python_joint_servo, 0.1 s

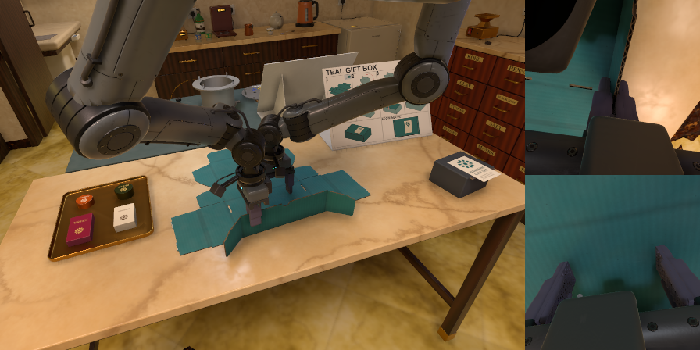R joints -1 1 -37 74 2 -72 56, 325 -34 824, 0 0 -100, -36 -93 0, 94. L joints 33 29 -90 91 -54 -48 24, 254 105 857, 0 0 -100, -93 37 0, 7. Torso joints 671. Base. Camera -209 485 1402, 61 -55 -57, -69 -72 -4
right.servo_j([-0.026, 0.014, -0.644, 1.284, 0.030, -1.255, 0.983])
right.gripper.move(0.094)
left.servo_j([0.569, 0.501, -1.564, 1.587, -0.951, -0.841, 0.421])
left.gripper.move(0.007)
torso.move(0.671)
base.move(0.000, 0.000, 0.000)

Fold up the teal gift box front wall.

right.servo_j([-0.030, 0.017, -0.653, 1.289, 0.026, -1.258, 0.976])
left.servo_j([0.550, 0.510, -1.560, 1.607, -0.944, -0.862, 0.453])
left.gripper.move(0.001)
